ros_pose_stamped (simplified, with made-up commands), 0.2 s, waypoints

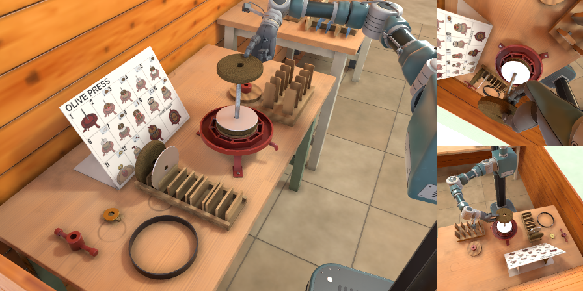R 563 -260 314, 16 99 -1, -1 0 -100, 16, tips 15 32 124, 24 63 125, 7 63 125, -10 43 56, -22 42 51. Base. Camera 320 700 838, 24 -71 -67, -94 -33 1
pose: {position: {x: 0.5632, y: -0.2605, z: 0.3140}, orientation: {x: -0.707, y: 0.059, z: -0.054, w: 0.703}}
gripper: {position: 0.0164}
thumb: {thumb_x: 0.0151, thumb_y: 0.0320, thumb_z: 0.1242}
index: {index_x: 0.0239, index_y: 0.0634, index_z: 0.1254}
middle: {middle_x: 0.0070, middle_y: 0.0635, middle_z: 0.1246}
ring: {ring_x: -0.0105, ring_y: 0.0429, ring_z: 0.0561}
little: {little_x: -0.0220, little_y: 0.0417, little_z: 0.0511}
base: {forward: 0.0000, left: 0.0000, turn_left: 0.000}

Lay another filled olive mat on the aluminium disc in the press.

pose: {position: {x: 0.5630, y: -0.2611, z: 0.3012}, orientation: {x: -0.687, y: 0.061, z: -0.051, w: 0.723}}
gripper: {position: 0.0017}
thumb: {thumb_x: 0.0179, thumb_y: 0.0564, thumb_z: 0.1148}
index: {index_x: 0.0220, index_y: 0.0507, index_z: 0.1213}
middle: {middle_x: 0.0060, middle_y: 0.0518, middle_z: 0.1199}
ring: {ring_x: -0.0107, ring_y: 0.0432, ring_z: 0.0560}
little: {little_x: -0.0216, little_y: 0.0417, little_z: 0.0510}
